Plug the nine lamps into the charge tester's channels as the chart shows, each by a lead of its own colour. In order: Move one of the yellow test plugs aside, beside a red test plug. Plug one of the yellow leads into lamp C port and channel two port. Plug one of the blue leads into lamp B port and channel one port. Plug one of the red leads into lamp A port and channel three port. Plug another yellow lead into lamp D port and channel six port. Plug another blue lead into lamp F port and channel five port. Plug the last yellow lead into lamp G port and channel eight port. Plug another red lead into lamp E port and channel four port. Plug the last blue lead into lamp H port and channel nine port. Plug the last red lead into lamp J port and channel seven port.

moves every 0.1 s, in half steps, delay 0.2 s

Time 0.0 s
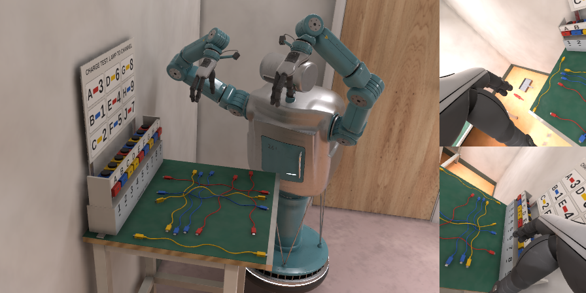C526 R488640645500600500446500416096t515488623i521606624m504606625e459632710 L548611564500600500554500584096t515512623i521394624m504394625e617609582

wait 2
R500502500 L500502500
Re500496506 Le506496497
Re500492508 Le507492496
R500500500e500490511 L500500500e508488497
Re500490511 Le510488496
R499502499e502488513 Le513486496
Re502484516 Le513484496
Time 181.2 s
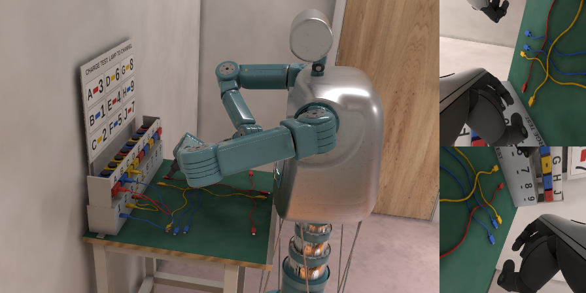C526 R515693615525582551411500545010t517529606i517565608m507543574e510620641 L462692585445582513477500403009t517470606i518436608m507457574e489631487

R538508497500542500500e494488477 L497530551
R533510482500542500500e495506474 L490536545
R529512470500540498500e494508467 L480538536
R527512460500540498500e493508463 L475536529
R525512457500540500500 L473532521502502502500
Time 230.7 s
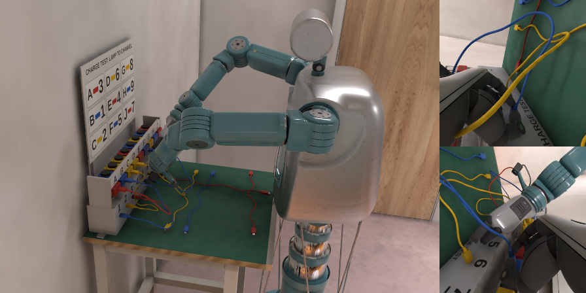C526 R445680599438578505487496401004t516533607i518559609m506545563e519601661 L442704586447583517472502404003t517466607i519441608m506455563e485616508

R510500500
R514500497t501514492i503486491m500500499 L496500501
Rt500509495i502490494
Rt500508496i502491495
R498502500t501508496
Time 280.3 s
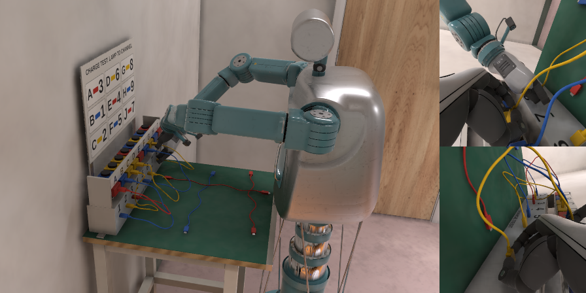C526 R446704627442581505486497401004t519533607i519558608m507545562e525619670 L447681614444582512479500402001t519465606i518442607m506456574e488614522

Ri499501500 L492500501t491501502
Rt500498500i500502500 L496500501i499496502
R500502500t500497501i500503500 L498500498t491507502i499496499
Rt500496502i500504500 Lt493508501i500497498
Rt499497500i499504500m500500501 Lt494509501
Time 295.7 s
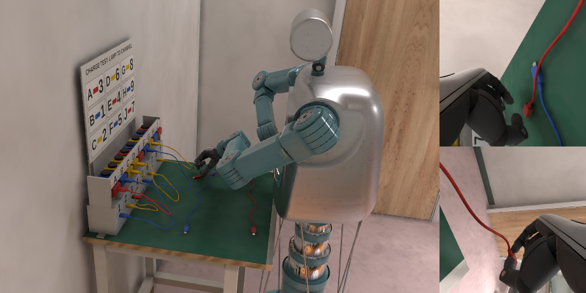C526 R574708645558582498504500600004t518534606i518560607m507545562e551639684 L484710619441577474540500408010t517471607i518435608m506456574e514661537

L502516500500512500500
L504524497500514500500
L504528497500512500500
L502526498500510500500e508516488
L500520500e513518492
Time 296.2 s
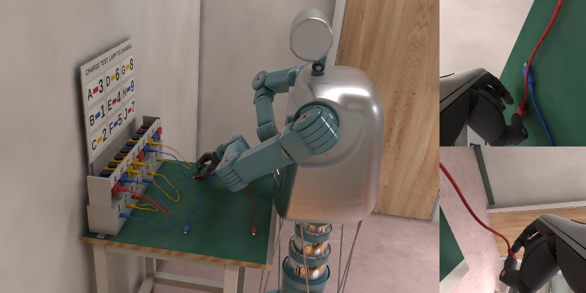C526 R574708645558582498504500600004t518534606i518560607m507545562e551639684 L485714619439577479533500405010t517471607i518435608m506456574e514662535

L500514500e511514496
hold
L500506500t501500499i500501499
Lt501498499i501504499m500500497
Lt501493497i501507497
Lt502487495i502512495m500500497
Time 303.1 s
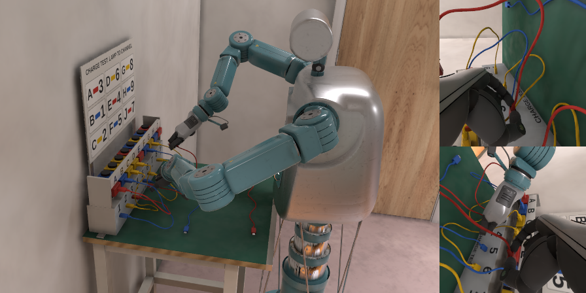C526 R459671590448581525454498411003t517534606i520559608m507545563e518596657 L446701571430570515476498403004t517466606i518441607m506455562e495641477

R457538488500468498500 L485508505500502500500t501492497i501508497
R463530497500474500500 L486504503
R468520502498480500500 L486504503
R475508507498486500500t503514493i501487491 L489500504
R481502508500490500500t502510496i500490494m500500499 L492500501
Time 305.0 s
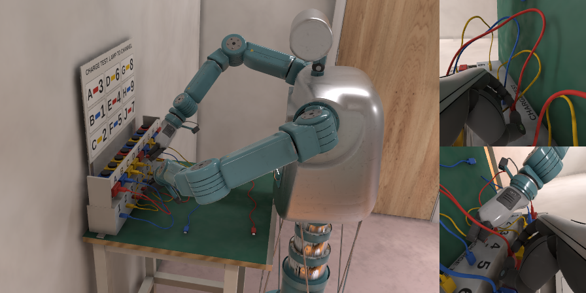C526 R443680586443582505487497401004t519533606i519559607m507545563e514597648 L441704572431570516475498403004t517467607i518441608m506455562e493639482

R491500498 L492498499
R492500499 L494500499
R492500501 L494500503
R494500503 L494500501
R496500501 L494500501
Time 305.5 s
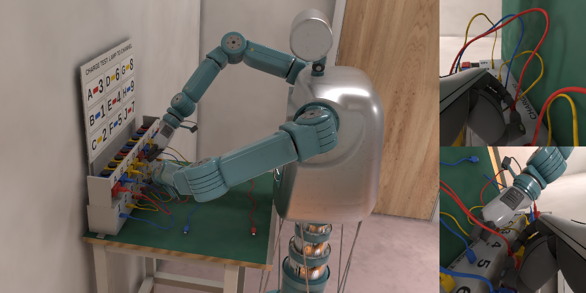C526 R442680586444583509487501401004t519533606i519559607m507545563e512594641 L440704572433572518476502403004t517467607i518441608m506455562e492638482

R494500501 L494500501
L494500501
R494500503t500508497i501493497 Lt502490495i502510495
Rt499509496i501491496 Lt501488494i502511494
Rt500511495i502490495 L496500499t502486493i503513493
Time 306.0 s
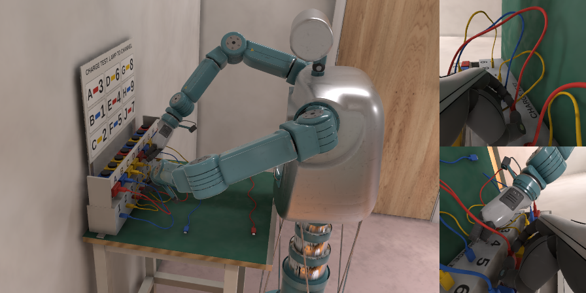C526 R441680586444583509487501401004t519533606i519559607m507545563e512594641 L439704573433572518476502403004t517467607i518441608m506455562e492637483

Rt500513494i502488494 Lt502484492i503514492
Rt500514493i502487492 Lt502483490i503516490
Rt501516492i502486491 Lt502482490
R496502501
Rt501516491
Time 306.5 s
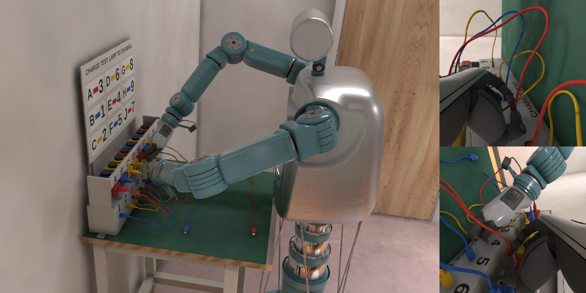C526 R441680586444583509487501401004t519534606i519559607m507545563e512593641 L439704573433572518476502403003t518467607i518441608m506455562e492637483

hold
hold
L498500498
L502498498
L508500497
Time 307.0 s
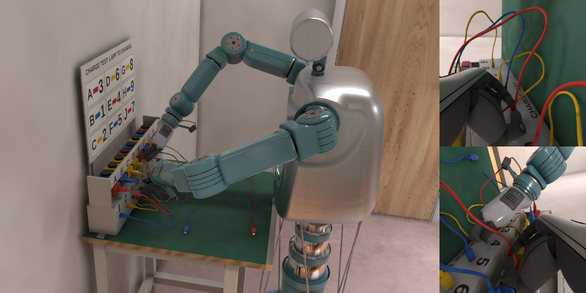C526 R441680586444583509487501401004t519533606i518559607m507545563e512594641 L439704573433572518476502403003t518466607i518441608m506455562e492637483

L513500495t501485492i503514492
Lt501489494i502510494
Lt501491495i502508495
hold
hold
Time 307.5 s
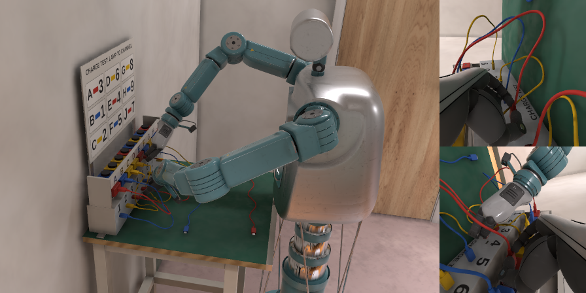C526 R441680586444583509487501401004t519533606i518559607m507545563e512594641 L441703572433572518476502403003t518467607i518441608m506455562e493638481

L498504502496502503500
L495506505495504505500
L493506505
L492502503
L492500501
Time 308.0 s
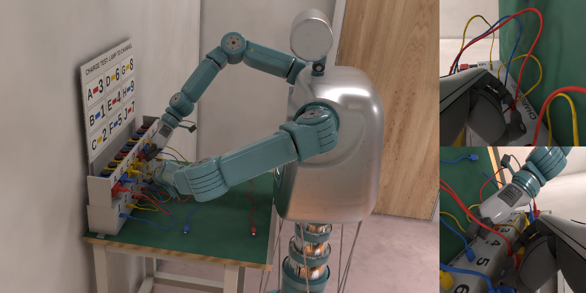C526 R441680586444583509487501401004t519533606i518559607m507545563e512594641 L440704573431571517474499403003t518466607i519441608m506455562e492638483

L492500501
L494500501
L496500501
L494500501t500490495i501509495
Lt500488494i501511494
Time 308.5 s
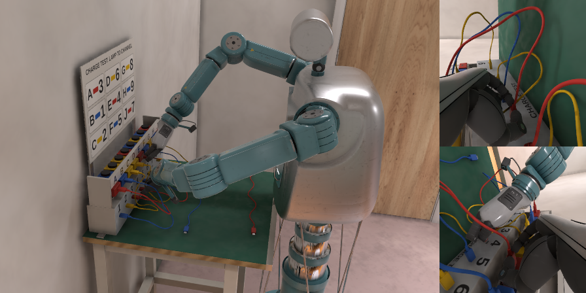C526 R441680586444583509487501401004t519533606i518559607m507545563e512594641 L439704573431571517474499403003t518466607i519441608m506455562e492637484

L494500499t501487493i502513493
Lt501485492i503514492
Lt501483491i503515491
Rt499516491 Lt501482490i503517490
Li503517490
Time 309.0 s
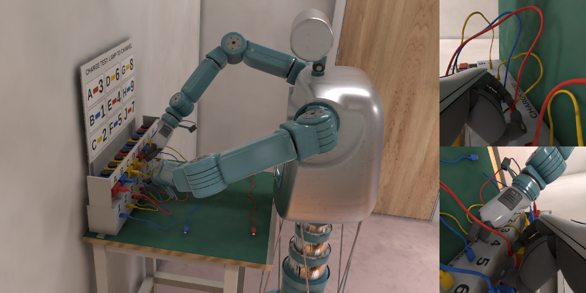C526 R441680586444583509487501401004t519533606i518559607m507545563e512594641 L439704573431571517474499403003t519466606i518441608m506455562e492637484

hold
hold
L498502500
L504502501
L510502500
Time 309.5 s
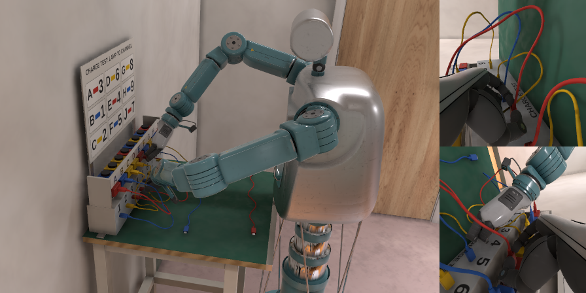C526 R441680586444583509487501401004t519534606i518559607m507545563e512594641 L439704573431571517474499403003t518466607i520441608m506455562e492637484

L514502497t502484491i502515491
Lt501488494i501512494
Lt501491496i501509496
L498500502500502500500
Li502509495
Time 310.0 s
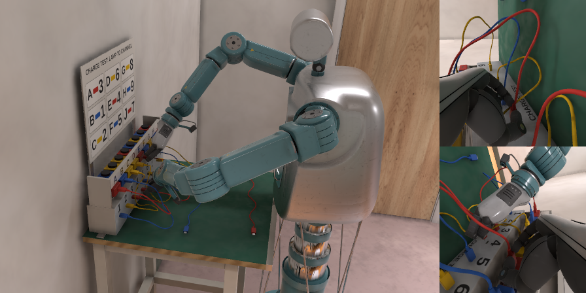C526 R441680586444583509487501401004t519534606i518559607m507545563e512594641 L441704573431571517475499403003t518466607i518441609m506455562e493638482

hold
hold
L498498498502498500500
L498496498504496499500
L496498499504496499500
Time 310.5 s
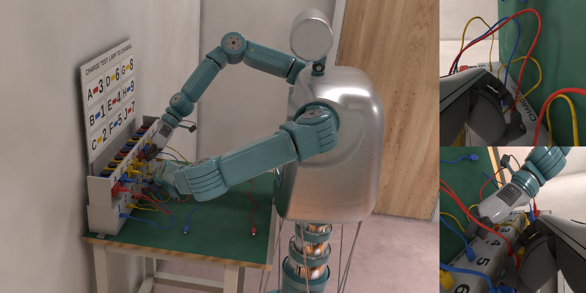C526 R441680586444583509487501401004t519534606i518559607m507545563e512594641 L441704573431570518474499403003t518466607i519441609m506455562e493638482

L492500499
L490500502
L492500501
L494500501
L494500499
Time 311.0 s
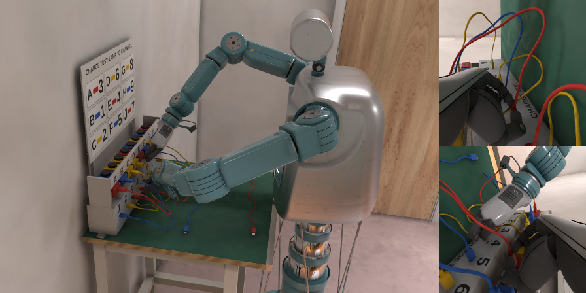C526 R441680586444583509487501401004t519534606i518559607m507545563e512594641 L439704573431570518476501403003t518466607i519441609m506455562e493639482

L494502499
L494502501t501489494i501510494
Lt501487493i502512493
Lt501486492i502513492
Lt501484491i503515491
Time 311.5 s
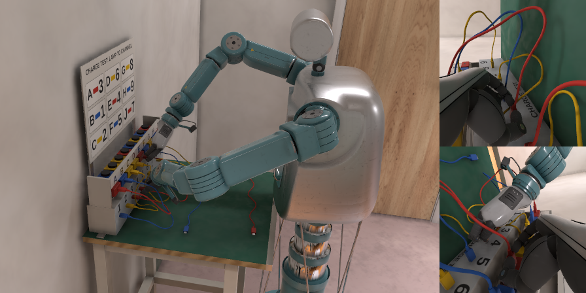C526 R441680586444583509487501401004t518534606i518559607m507545563e512594641 L439704573431570518476501403003t518467607i519441608m506455562e492638483

Lt502483490i502516490
Lt502482490i504517490
hold
hold
R494502501 L494502499495502497500
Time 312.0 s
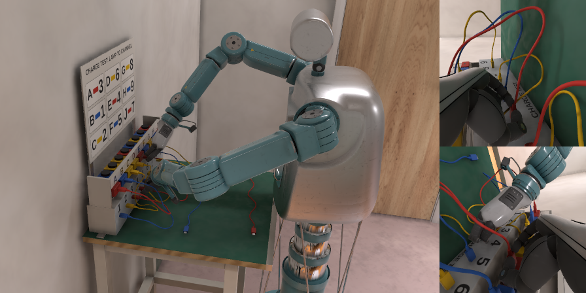C526 R441680586444583509487501401004t518534606i518559607m507545563e512594641 L439704573431570518476501403003t519466607i518441608m506455562e492638483

R492504499500502500500 L492502499491504496500
L492500499493502493500
R490504502 L489502498495500493500
L487502498497500494500
R489502504 L487502498
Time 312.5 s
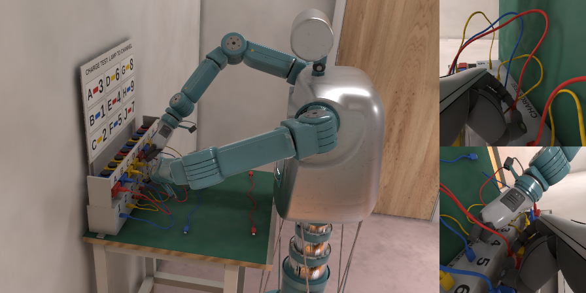C526 R441680586444583509486501401004t519534606i518559607m507545563e512594640 L439704573435574516474498404003t519466607i518441608m506455562e489631487

R487502505 L487502498
L486502499
R487502505
R485502505 L486502501
R482502503 L486502501
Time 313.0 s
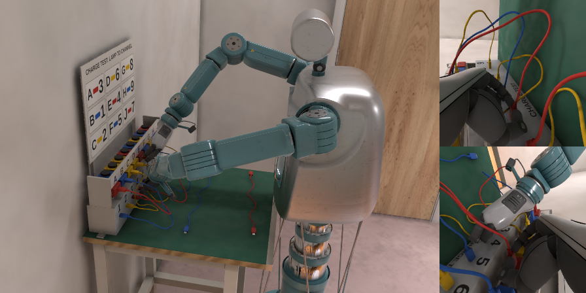C526 R441680586444583509486501401004t519533606i519559607m507545563e512594640 L438704573435575516473497404003t520466607i518441608m506455562e488628489

L484502503
R483504507 L484502499
R483504509 L483502497
R481502508 L482502499
R482502503
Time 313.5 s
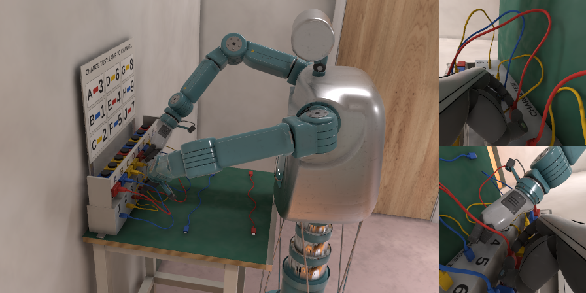C526 R440680586444583509486501401004t519533606i519559607m507545563e512594639 L438704573435575516473498404003t520466606i518441608m506455562e488628489

R485502505 L484502499
R485502507 L483500497
Rt498516491i503486492
R485502505 L486502499
hold
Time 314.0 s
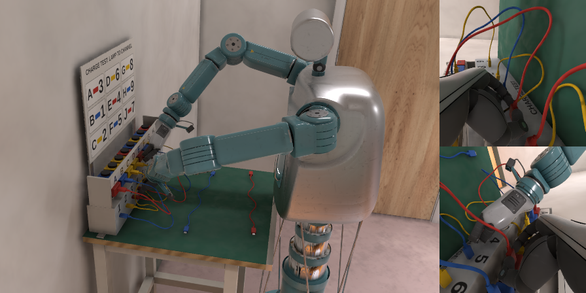C526 R439680586444583509486501401004t519533606i518559607m507545563e511594638 L436704573435575516473498404003t521466606i518441608m506455562e487626491

hold
L487502498
hold
hold
hold
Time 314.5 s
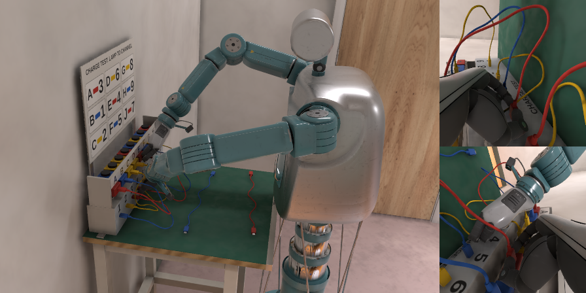C526 R438680586444583509486501401003t518534606i518559607m507545563e511594638 L436704573435575516473498404003t521466606i518441608m506455562e487626491

hold
hold
R492502501t499508496i501492496 L489502498t499484491i503515491m500500501
R496500501t500501500i500499500 L494502499t498492496i502507495m500501505
R498500500t500499500i500501500 L496502499t497502501i500498499m500499508
Rt500498501i500502500 L498502498t496505501i499495500m500501510
